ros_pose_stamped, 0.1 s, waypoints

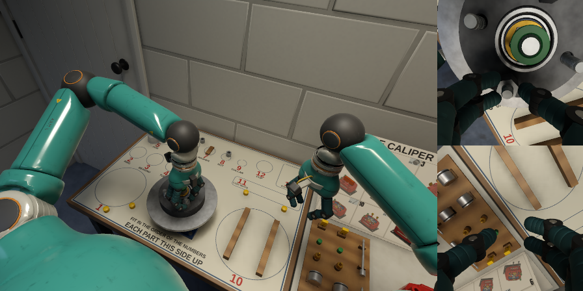R 423 -267 211, 0 0 -100, 55 84 0, 28, tips 0 -23 145, 12 22 146, -12 22 146. L 360 32 132, 0 1 -100, 90 -43 -1, 17, tips 0 17 145, 12 -18 147, -12 -16 147. Base. Camera 24 -195 710, 68 28 -67, 42 -91 5
right_pose: {position: {x: 0.4235, y: -0.2665, z: 0.2109}, orientation: {x: -0.286, y: -0.958, z: 0.002, w: 0.002}}
right_gripper: {position: 0.0279}
right_thumb: {thumb_x: 0.0000, thumb_y: -0.0228, thumb_z: 0.1453}
right_index: {index_x: 0.0115, index_y: 0.0225, index_z: 0.1465}
right_middle: {middle_x: -0.0115, middle_y: 0.0220, middle_z: 0.1463}
left_pose: {position: {x: 0.3604, y: 0.0317, z: 0.1323}, orientation: {x: -0.847, y: -0.532, z: -0.001, w: 0.004}}
left_gripper: {position: 0.0167}
left_thumb: {thumb_x: 0.0000, thumb_y: 0.0168, thumb_z: 0.1453}
left_index: {index_x: 0.0115, index_y: -0.0177, index_z: 0.1466}
left_middle: {middle_x: -0.0115, middle_y: -0.0164, middle_z: 0.1466}
base: {forward: 0.0000, left: 0.0000, turn_left: 0.000}

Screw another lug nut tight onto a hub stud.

right_pose: {position: {x: 0.4235, y: -0.2666, z: 0.2102}, orientation: {x: -0.286, y: -0.958, z: 0.001, w: 0.000}}
right_gripper: {position: 0.0291}
right_thumb: {thumb_x: 0.0000, thumb_y: -0.0221, thumb_z: 0.1454}
right_index: {index_x: 0.0115, index_y: 0.0218, index_z: 0.1459}
right_middle: {middle_x: -0.0115, middle_y: 0.0219, middle_z: 0.1462}
left_pose: {position: {x: 0.3607, y: 0.0324, z: 0.1320}, orientation: {x: -0.761, y: -0.649, z: -0.002, w: 0.003}}
left_gripper: {position: 0.0128}
left_thumb: {thumb_x: 0.0000, thumb_y: 0.0150, thumb_z: 0.1452}
left_index: {index_x: 0.0115, index_y: -0.0148, index_z: 0.1464}
left_middle: {middle_x: -0.0115, middle_y: -0.0140, middle_z: 0.1464}
base: {forward: 0.0006, left: -0.0001, turn_left: 0.000}
